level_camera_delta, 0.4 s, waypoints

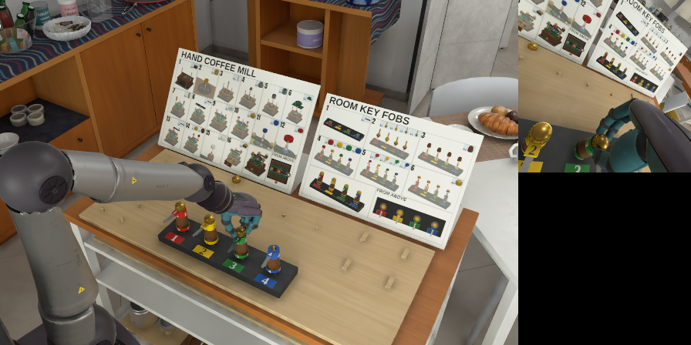R -57 837 862, -1 100 0, 79 1 61, 17, tips 15 31 124, 23 63 125, 5 62 125, -10 43 56, -22 42 51. Base. Camera 1783, -1 61 79, 100 1 0

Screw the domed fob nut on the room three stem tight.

R500501500499564499485t503519494i498490497m500490496r500500500l500500500 B500500500
